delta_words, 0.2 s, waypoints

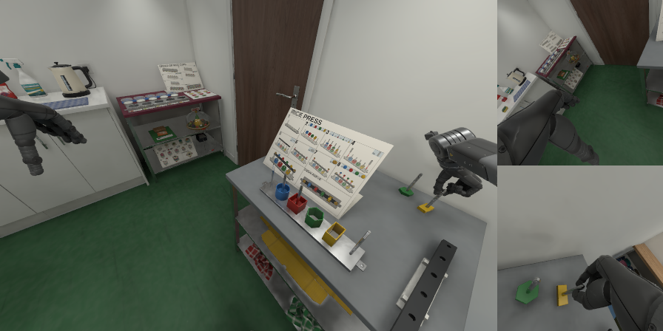R 690 434 404, 0 100 0, 97 0 -24, 0, tips 15 37 124, 16 59 125, 6 43 74, -10 40 66, -22 39 59. L -409 205 302, 0 100 0, 10 0 -100, 96, tips 15 12 123, 21 -106 124, 4 -106 125, -13 -107 122, -28 -104 102. Base. Head -6 33. Camera 530, 1 62 78, 100 -1 0

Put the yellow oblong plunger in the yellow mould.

R up 17 tipaway 0t501507498i501494498m500500495r500500496l501500496 L near 1 tipaway 0 B501500500
